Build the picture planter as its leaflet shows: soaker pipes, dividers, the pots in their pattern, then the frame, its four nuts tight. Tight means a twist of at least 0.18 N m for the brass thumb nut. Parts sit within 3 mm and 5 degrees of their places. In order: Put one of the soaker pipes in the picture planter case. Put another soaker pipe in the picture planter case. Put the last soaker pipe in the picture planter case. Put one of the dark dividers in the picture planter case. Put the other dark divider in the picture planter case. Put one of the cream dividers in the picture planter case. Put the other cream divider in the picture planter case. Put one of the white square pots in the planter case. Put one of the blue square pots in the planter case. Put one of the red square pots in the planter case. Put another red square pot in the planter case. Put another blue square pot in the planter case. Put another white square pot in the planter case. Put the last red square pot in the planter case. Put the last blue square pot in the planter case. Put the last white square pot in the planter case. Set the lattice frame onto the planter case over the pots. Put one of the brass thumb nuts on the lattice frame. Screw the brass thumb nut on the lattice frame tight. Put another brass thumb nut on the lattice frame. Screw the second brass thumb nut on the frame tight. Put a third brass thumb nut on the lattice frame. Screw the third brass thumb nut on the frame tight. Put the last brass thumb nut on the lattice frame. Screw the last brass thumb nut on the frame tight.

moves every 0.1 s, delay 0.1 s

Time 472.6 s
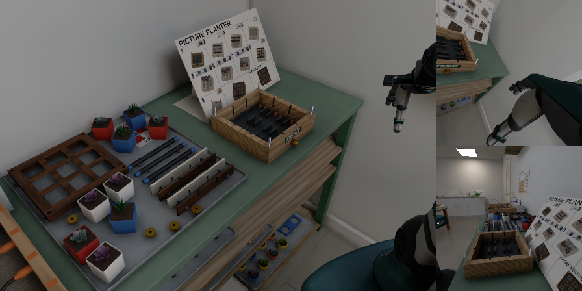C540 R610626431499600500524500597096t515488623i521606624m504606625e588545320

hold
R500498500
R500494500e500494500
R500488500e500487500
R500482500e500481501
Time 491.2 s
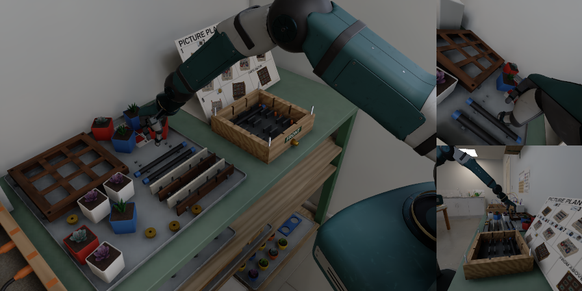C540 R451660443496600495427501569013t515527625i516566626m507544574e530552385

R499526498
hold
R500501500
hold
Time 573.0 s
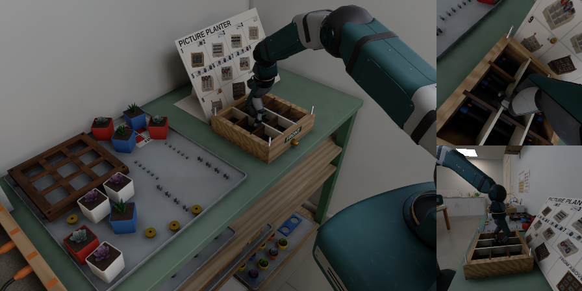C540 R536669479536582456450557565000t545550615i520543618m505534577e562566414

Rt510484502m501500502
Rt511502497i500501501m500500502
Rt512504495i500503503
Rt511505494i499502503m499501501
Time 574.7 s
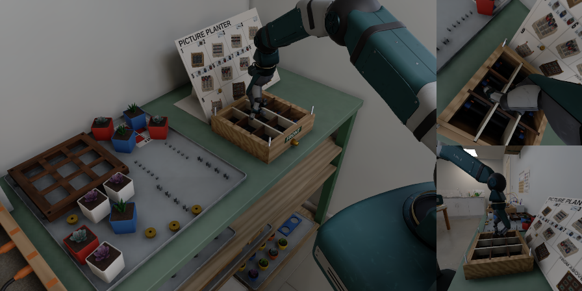C540 R536658479536582456450557565000t571541610i521542616m507534579e563559412

hold
Rt500500501i499500501
Rt496494504i500508505m500501504
Rt484479512i501523509m499510523
Rt465461515i501544509m499532541
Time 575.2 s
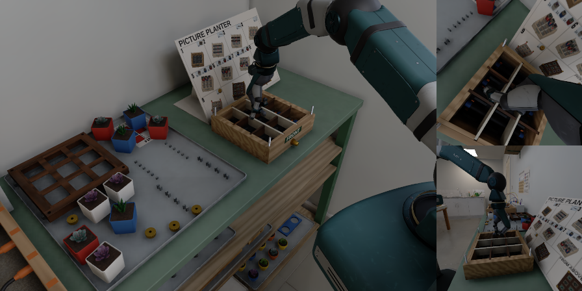C540 R536658479536582455450557565000t570540611i520545619m506534579e563559412

Rt456459511i500550503m499562541
Rt467468503i500539498m499557526
Rt481480497m499542507
Rt487490497i500509497m499519499
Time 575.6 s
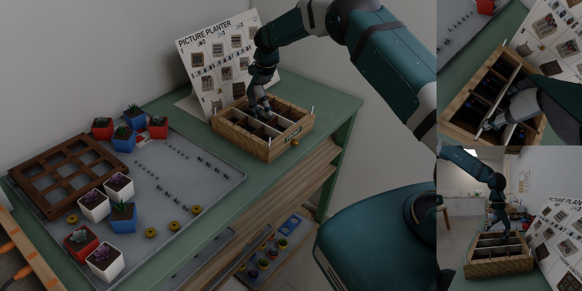C540 R537658479536582455450557565086t526495625i521601626m504591627e563558412

Ri500503499m500512499
Rm500514498
Rm500515497
R498498502m499516497
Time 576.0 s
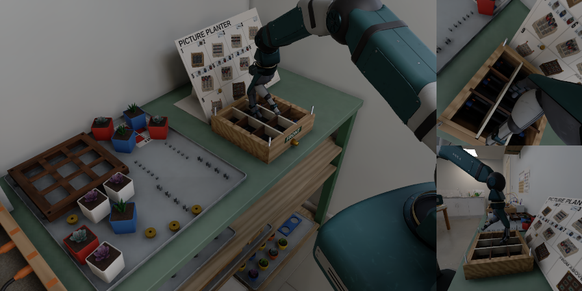C540 R537658479536582455450557565096t516488623i521605624m504596627e563558412

R496486501m499518496
R489475497502499501500m499519495
R474475483504498502500m500512496
R461483469506498503500m501497501
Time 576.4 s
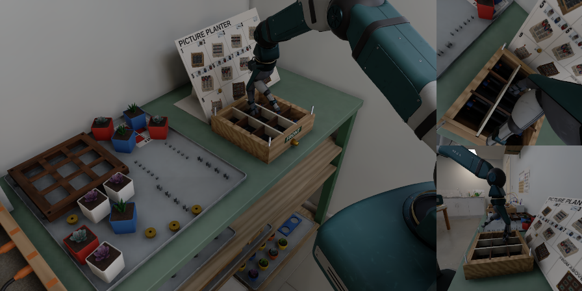C540 R535653478536583456450556566096t515488623i521606624m503612624e563554410

R454490463507497504500m501492502
R453495462507497505500
R453498462507497505500m500496501
R452499462506497506500
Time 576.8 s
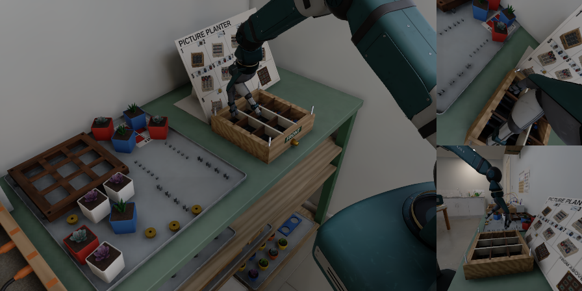C540 R517648465532588466444547568096t515488623i521606624m504608625e556541400

R452499462506497506500
R452499461506496507500m500499500
R452499461505496507500
R452500461505497508500
